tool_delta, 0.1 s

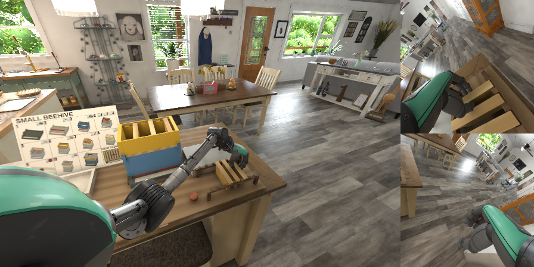R 535 152 10, 0 100 0, 52 0 85, 34, tips 15 22 124, 21 72 125, 4 72 125, -13 72 122, -27 74 109. L 168 514 531, 0 100 1, -93 0 -36, 20, tips 14 -29 124, 24 -63 126, 6 -64 125, -10 -40 66, -21 -39 60. Base. Head 31 32. Camera 1502, 0 53 85, 100 0 0

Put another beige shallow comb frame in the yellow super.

R500500500500500500499t500500500m500500500r500499500l500500500 L500502500500500500501t501499500i500501499m500500500r500500500l500500499 B500500500 E499500
